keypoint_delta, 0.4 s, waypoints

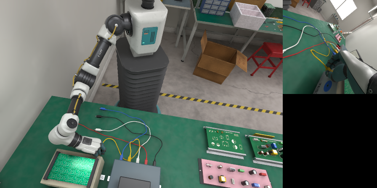R -160 799 235, 19 96 -21, 98 -18 7, 9, tips 15 36 124, 24 60 125, 6 60 126, -10 42 58, -21 41 53. Base. Camera 870, 6 78 62, 100 -8 0

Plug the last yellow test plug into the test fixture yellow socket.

R499500501481504498520496501t500489501i500509500m500510500r500499506l500498506 B500500500
